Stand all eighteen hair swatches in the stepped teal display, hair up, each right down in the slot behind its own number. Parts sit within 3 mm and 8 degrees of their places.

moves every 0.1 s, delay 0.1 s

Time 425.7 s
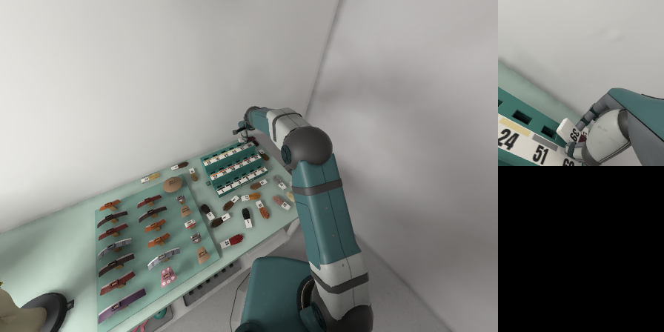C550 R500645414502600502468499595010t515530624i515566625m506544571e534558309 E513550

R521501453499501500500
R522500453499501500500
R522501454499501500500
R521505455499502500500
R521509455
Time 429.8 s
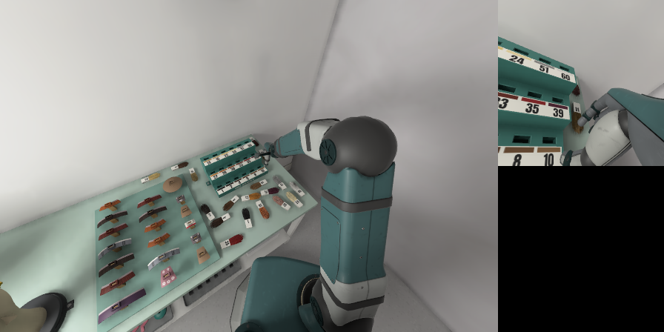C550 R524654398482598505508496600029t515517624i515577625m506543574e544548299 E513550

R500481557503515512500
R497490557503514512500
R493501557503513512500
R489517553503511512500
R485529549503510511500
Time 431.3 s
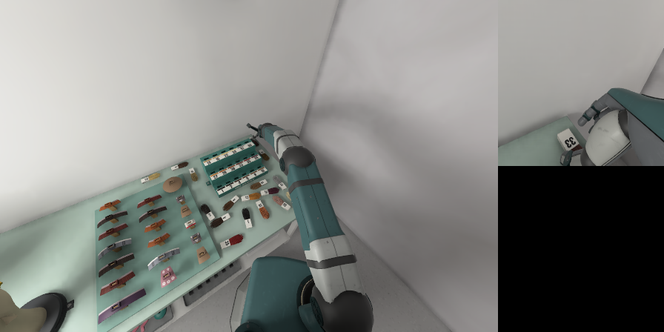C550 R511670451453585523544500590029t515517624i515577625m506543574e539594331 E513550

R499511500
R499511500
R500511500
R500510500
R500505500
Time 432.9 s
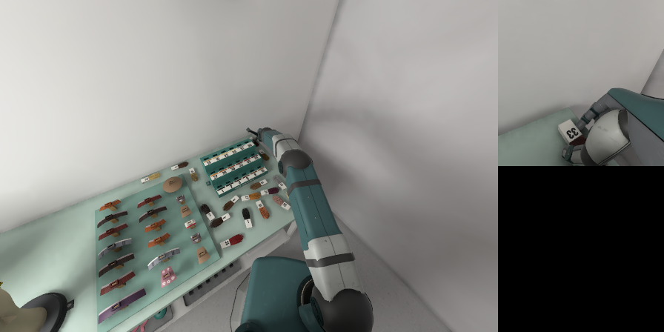C550 R511676451453585523544500590017t516525625i516569625m506543574e538598332 E513550

Ri500497500
Rt499505500i500496500
Rt499502499i499500500
Rt499503499i500499500m500500499
R501500501t498504499i500497499m500500498
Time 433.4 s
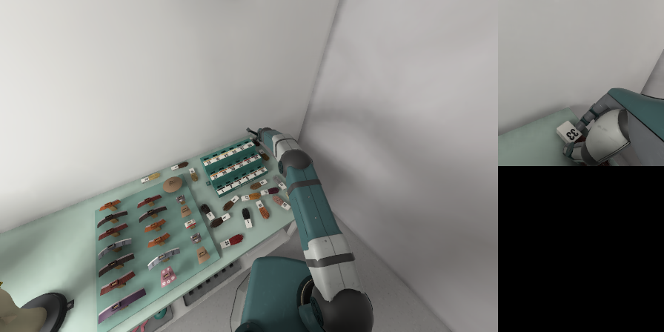C550 R511676451453585523544500590013t517528625i515567625m506543574e538598332 E513550

R501496501m500500497
R501490499t499503499
R504487492500501501500t501503500
R508488483
R514493470500501500500
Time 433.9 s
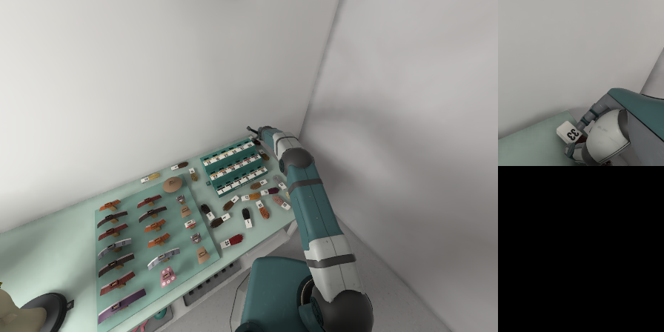C550 R512672449452585524545500589012t515528625i515566625m507544571e539590330 E513550

R519497460500502500500
R522499455500502500500
R522501454499502500500
R521501454499502500500
R522500454499503500500
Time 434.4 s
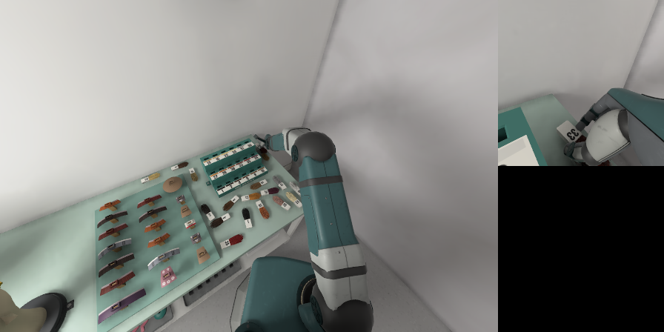C550 R522671427453584526548500588012t516528625i515566625m507544571e544569320 E513550

R522500454499503500500
R521501454499503500500
R521501455500503500500
R521501457500503500500
R515505468499502500500
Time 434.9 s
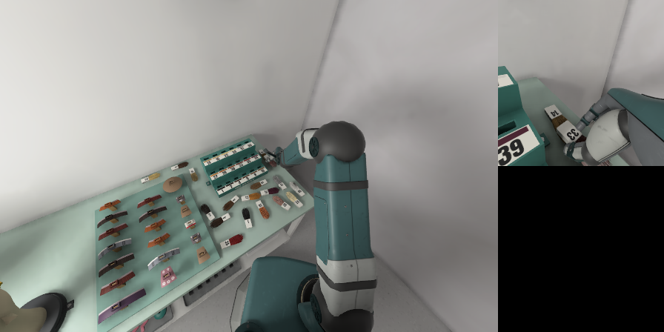C550 R534671402455584529553499585012t516528625i515566625m507544571e548556310 E513550

R509510481499501499500
R503512493498499498500
R501511499497496496500
R499506501496493493500
R499502501495492492500i500498500m500500499
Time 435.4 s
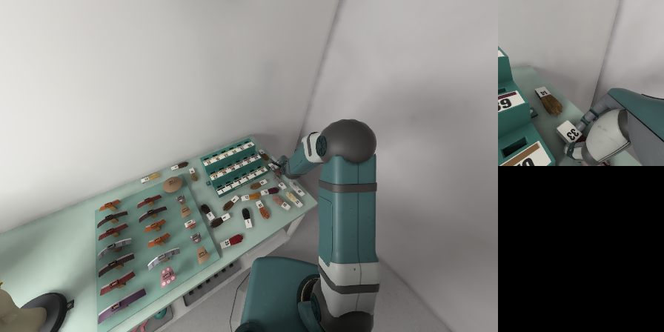C550 R538676395458587525551500586012t516528625i515566625m507544571e549556310 E513550

R499501501497494495500t499500500i500499500m500500499
R500501500499498498500t498498500i500501500m500500501
R500501500t498496500i500503500m500500501
Rt498494500i500505500
Rt498491500i500507500m500500501
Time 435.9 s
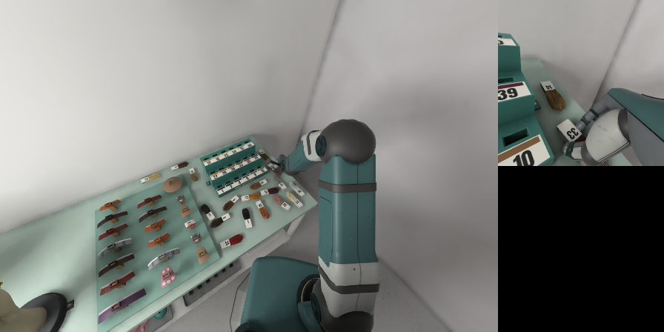C550 R537676395462590520546500589014t517527625i515569625m507544571e549556310 E513550

Rt498491500i500506500m500500502
Rt498492500i500503500
R500500500t498494499i500499500m500500502
R500495500t498495499i500498500
R500488500t498497500i500498500
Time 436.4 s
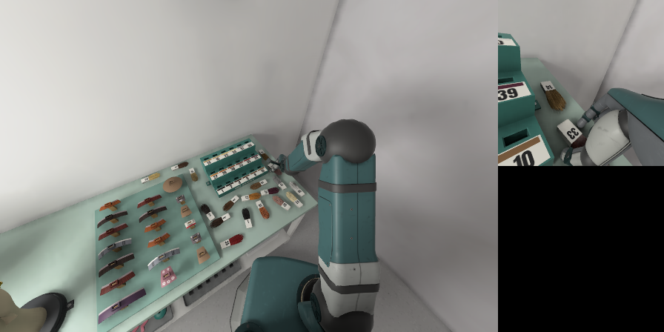C550 R537676395462591519546500589026t515518624i515574625m507543574e549555309 E513550

R501484500t500502500
R501486500t501504501
R500491500
hold
Rt500501500
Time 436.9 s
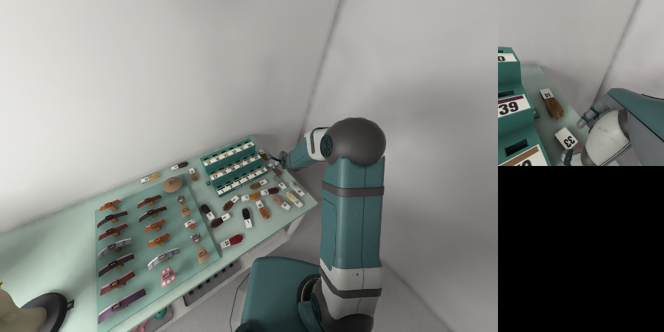C550 R538669395462590520546500589023t515520625i515573625m507543574e549552306 E513550

hold
R498499500500499500500t500494500i500506500
R486490500500495498500t500488500i500512500
R473480499500491496500
R462472497500486494500
R455468496501483492500
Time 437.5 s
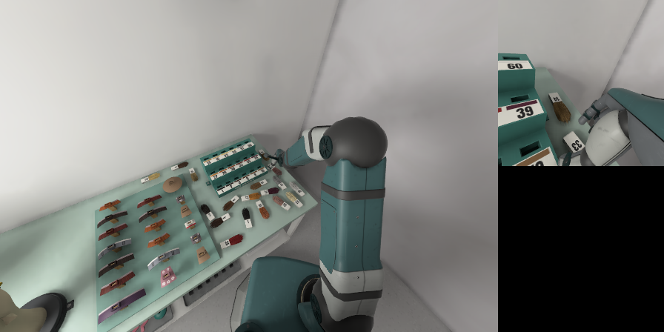C550 R530664395464592516537498593039t515510625i515584625m507543574e546549301 E513550

R449465496502480491500
R445466496502478489500
R441472496502476488500
R439480495503475488500
R438490494504475488500
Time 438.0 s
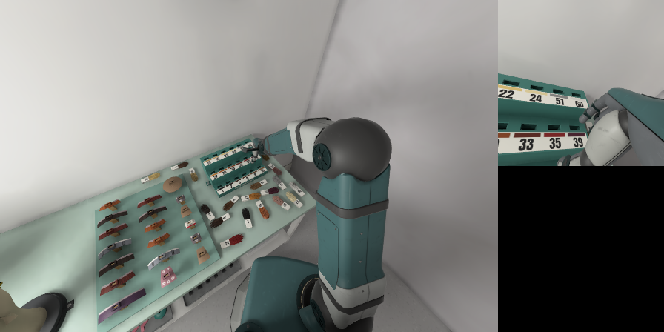C550 R502647393479597507495491600040t515509625i515585625m507543574e537545294 E513550

R437497493504475488500
R437500493505475488500
R437500493506475488500
R437500492507475489500
R436500492507475489500
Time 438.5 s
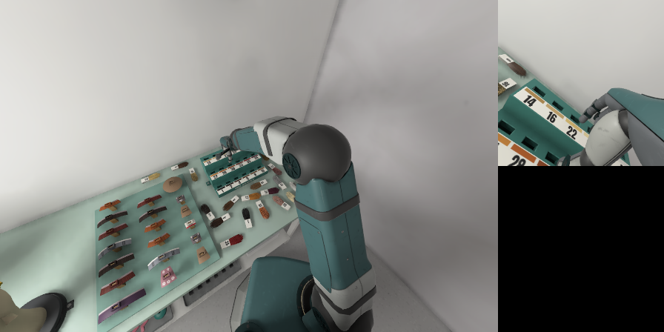C550 R470646390498599511448490585040t515509625i515585625m507543574e525550296 E513550

R435501492507475489500
R435502491507476490500
R436507491508477491500
R441515491508479491500
R459532493507483492500
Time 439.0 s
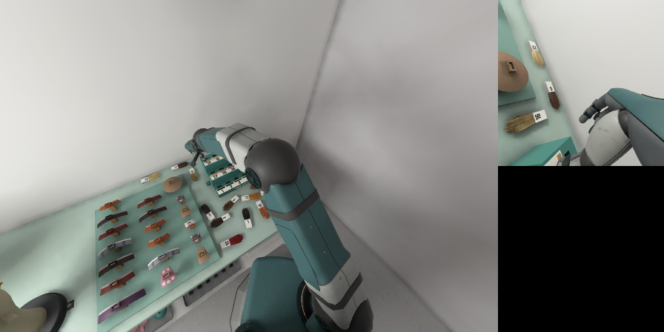C550 R437648387510596526415495552040t515509625i515585625m507543574e508563300 E513550

R478547496506487494500
R491548498505492496500
R497540498503495497500
R500523498502497499500
R500508499501499500500
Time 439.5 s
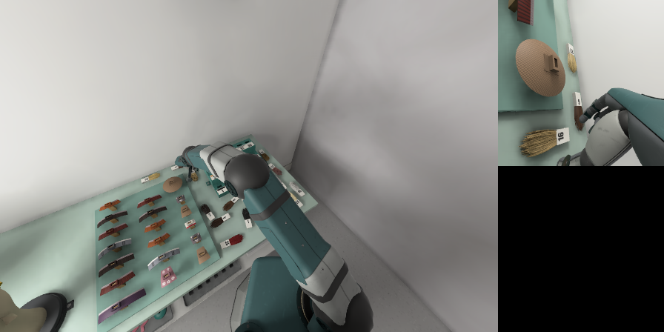C550 R429669386514592536406500534040t515509625i515585625m507543574e501574304 E513550

hold
hold
R500503500
R500507500
R500510500
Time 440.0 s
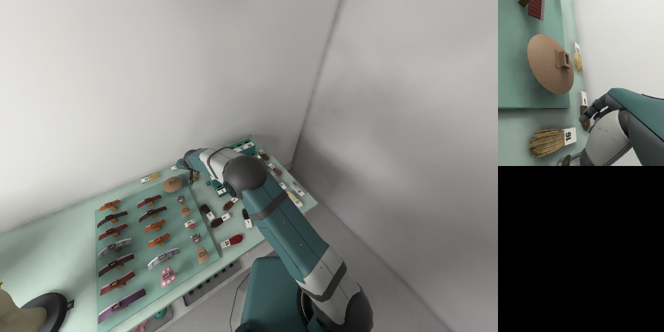C550 R428671386513592537406500534040t515509625i515585625m507543574e501575305 E513550

R501511499
R501510499
R500509499t500506500i500495500
R500505500
Ri500495500
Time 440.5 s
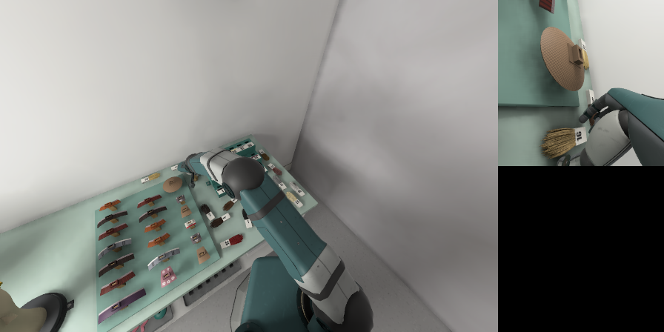C550 R428676385513592536406500534037t515511625i515582625m507543574e500578306 E513550

Rt501504500i500495500
Ri500495500
Rt501503500i500495500
Rt501504500i500495500
Rt500504500i500495500
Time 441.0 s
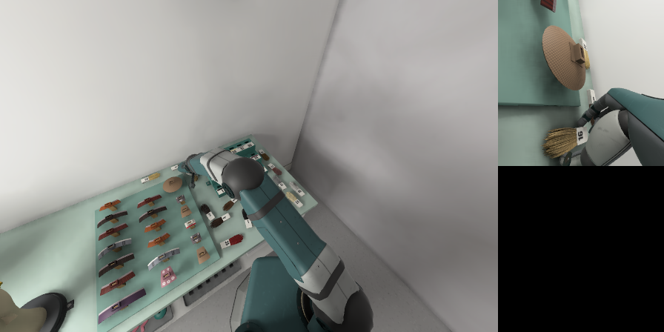C550 R428676385513592536406500534029t515515625i515575625m507543574e500578306 E513550

Rt500505500i500495500
Rt500505500i500495500
Rt501505500i500495500
Rt501505500i500495500
Rt501505500i500494500
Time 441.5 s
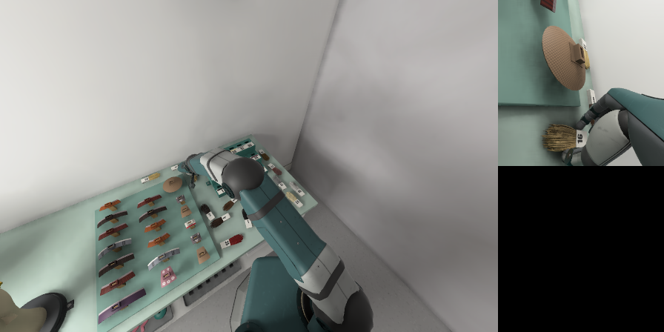C550 R428676385513592537406500534020t514521625i515568626m507543574e500577306 E513550

Rt500506500i500494500
Rt501506500i501494500
Rt501507500i501494500
Rt501504499i501496499
Rm500500498
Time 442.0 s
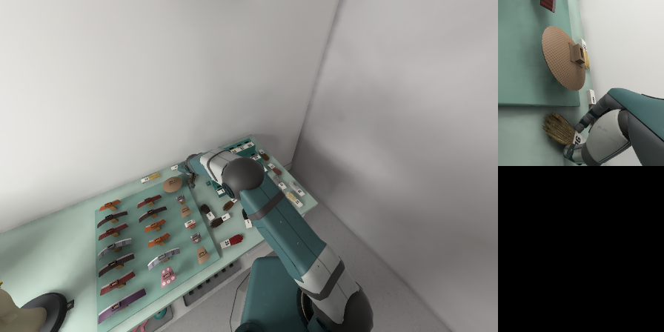C550 R428676385513592537406500534012t515526625i515563626m507543574e500577306 E513550

R500501500m500500497
R500495500
R500488500
R500476500
R500466500
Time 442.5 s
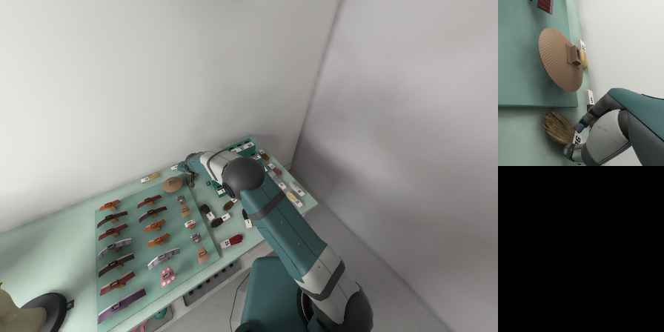C550 R428672385513592537406500534012t515526625i516563626m507544571e501575304 E513550

R500456500
R501450500
R501447500
R500447500
R499447499
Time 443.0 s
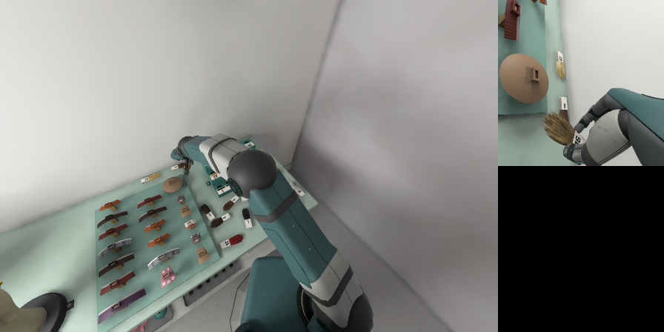C550 R428647385513592537406500534012t515526625i516563626m507544571e506564299 E513550

R497449495
R490457483499497500500
R481469471500495500500
R475484462500493500500
R472495458500492500500
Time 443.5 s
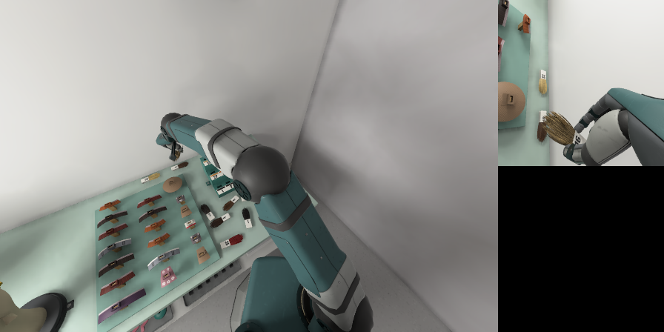C550 R422625376511592537404499529012t515526625i516563626m507544571e508556291 E513550

R470500456500491500500
R470500455500491500500
R470499454500492500500
R470500454499492500500
R470501455499492500500
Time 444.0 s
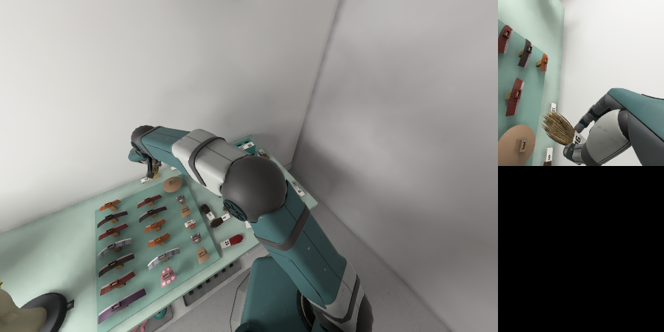C550 R406624353505592538401500513012t515526625i516563626m507544571e503555283 E513550

R470501455500491500500
R470500454500491500500
R470499454500492500500
R470499454500492500500
R471500455500492500500
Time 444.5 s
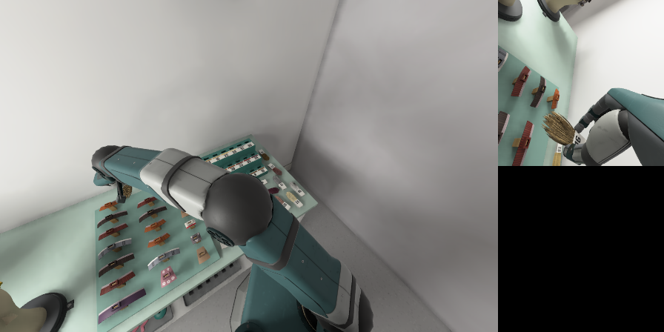C550 R390624329499592539400500497012t515526625i516563626m507544571e497557275 E513550

R471502455500492500500t499502500i500496499m500500499
R471505455500492500500
R472513457500492500500
R474521459500493501500
R476530464500494501500
